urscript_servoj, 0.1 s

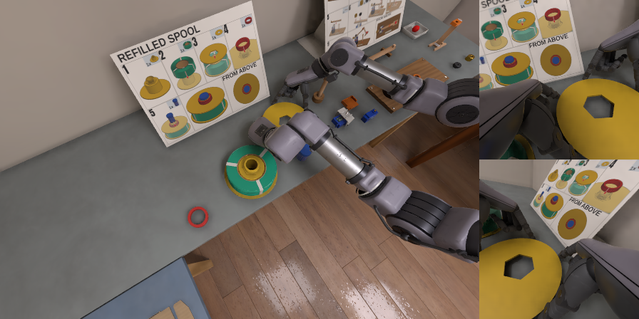R joints 38 -13 58 18 -65 -12, 651 -44 16, -14 33 -93, 93 36 -1, 71, tips 15 -12 123, 26 105 125, 5 43 75, -11 40 66, -27 38 60. L joints 29 -10 73 14 -66 -1, 634 105 15, -6 -35 -93, -99 15 1, 71, tips 15 12 123, 26 -105 125, 5 -43 74, -11 -40 66, -27 -38 60. Torso joints 545. Base. Camera 474 451 646, 26 -30 -92, -78 -63 -1
servoj([0.6562, -0.2250, 1.0098, 0.3056, -1.1368, -0.2101]) # right
rq_move(67) # right
set_thumb([0.015, -0.012, 0.123]) # right
set_index([0.026, 0.105, 0.125]) # right
set_middle([0.005, 0.043, 0.075]) # right
set_ring([-0.011, 0.040, 0.066]) # right
set_little([-0.027, 0.038, 0.060]) # right
servoj([0.5001, -0.1661, 1.2669, 0.2398, -1.1576, -0.0196]) # left
rq_move(66) # left
set_thumb([0.015, 0.012, 0.123]) # left
set_index([0.026, -0.105, 0.125]) # left
set_middle([0.005, -0.043, 0.074]) # left
set_ring([-0.011, -0.040, 0.066]) # left
set_little([-0.027, -0.038, 0.060]) # left
set_torso([0.545])
set_base([0.000, 0.000, 0.0000])

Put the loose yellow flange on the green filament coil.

servoj([0.6560, -0.2286, 1.0091, 0.3017, -1.1352, -0.2086]) # right
rq_move(66) # right
servoj([0.5025, -0.1721, 1.2616, 0.2335, -1.1541, -0.0181]) # left
rq_move(65) # left
set_middle([0.005, -0.043, 0.075]) # left
